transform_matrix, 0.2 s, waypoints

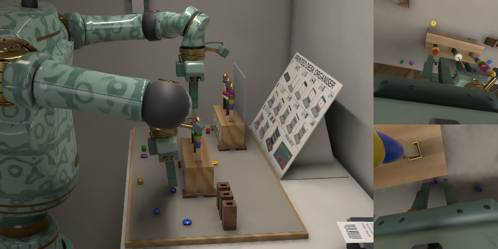R 395 -51 857, 12 0 -99, 1 -100 0, 32. L 462 90 1010, 1 0 -100, 0 -100 0, 13. Camera 348 -1192 1412, 7 94 -34, 100 -8 -1
right matrix: 0.992 0.008 0.123 0.395 0.007 -1.000 0.002 -0.051 0.123 -0.001 -0.992 0.857; gripper: 0.032
left matrix: 1.000 0.000 0.013 0.462 0.000 -1.000 -0.001 0.090 0.013 0.001 -1.000 1.010; gripper: 0.013

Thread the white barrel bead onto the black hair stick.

right matrix: 0.992 -0.001 0.124 0.394 -0.001 -1.000 0.002 -0.051 0.124 -0.002 -0.992 0.857
left matrix: 1.000 0.001 0.013 0.463 0.001 -1.000 -0.004 0.090 0.013 0.004 -1.000 1.003; gripper: 0.000
